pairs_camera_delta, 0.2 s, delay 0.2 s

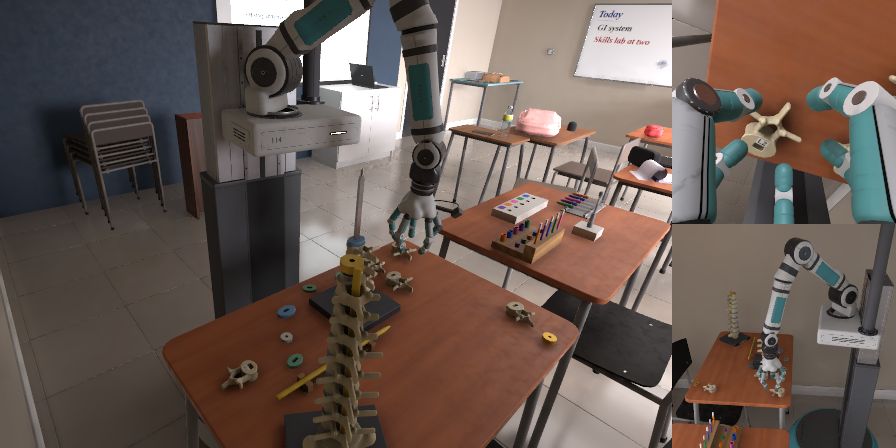R 207 47 1083, -8 87 49, -99 0 -16, 69, tips 0 -42 146, 41 -13 147, 25 35 147, -25 34 146, -41 -13 147. Base. Camera 574, 5 -90 -44

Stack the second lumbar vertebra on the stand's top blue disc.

position x=+0 y=+10 z=+5 thumb thumb_x=+0 thumb_y=+0 thumb_z=+0 index index_x=+0 index_y=+0 index_z=+0 middle middle_x=+0 middle_y=+0 middle_z=+0 ring ring_x=+0 ring_y=+0 ring_z=+0 little little_x=+0 little_y=+0 little_z=+0 | base forward=+0 left=+0 turn_left=+0.0
